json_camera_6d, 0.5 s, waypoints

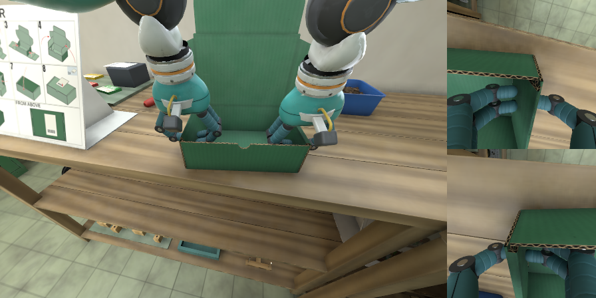R 152 1 328, 14 61 78, -99 6 13, 5, tips 0 -11 129, 12 11 130, -12 11 130. L -63 -18 336, 4 61 79, -100 0 5, 17, tips 0 21 128, 12 -13 130, -12 -12 131. Base. Head 4 40. Camera 241, 0 -76 -65
{"right": {"position": [0.152, 0.001, 0.328], "rotation": [-0.036, 0.793, -0.608, -0.989, 0.058, 0.135], "gripper": 0.005, "thumb": [0.000, -0.011, 0.129], "index": [0.012, 0.011, 0.130], "middle": [-0.012, 0.011, 0.130]}, "left": {"position": [-0.063, -0.018, 0.336], "rotation": [-0.025, 0.792, -0.610, -0.999, 0.005, 0.046], "gripper": 0.017, "thumb": [0.000, 0.021, 0.128], "index": [0.012, -0.013, 0.130], "middle": [-0.012, -0.012, 0.131]}, "base": [0.000, 0.000, 0.000], "head": [0.072, 0.705]}

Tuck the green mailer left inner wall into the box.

{"right": {"position": [0.154, 0.004, 0.330], "rotation": [-0.032, 0.791, -0.611, -0.987, 0.072, 0.145], "gripper": 0.000, "thumb": [0.000, 0.003, 0.121], "index": [0.012, -0.002, 0.122], "middle": [-0.012, -0.001, 0.123]}, "left": {"position": [-0.071, -0.009, 0.342], "rotation": [-0.023, 0.791, -0.611, -0.999, 0.006, 0.046], "gripper": 0.000, "thumb": [0.000, 0.013, 0.125], "index": [0.012, -0.005, 0.127], "middle": [-0.012, 0.000, 0.125]}, "base": [0.000, 0.000, 0.000], "head": [0.071, 0.703]}
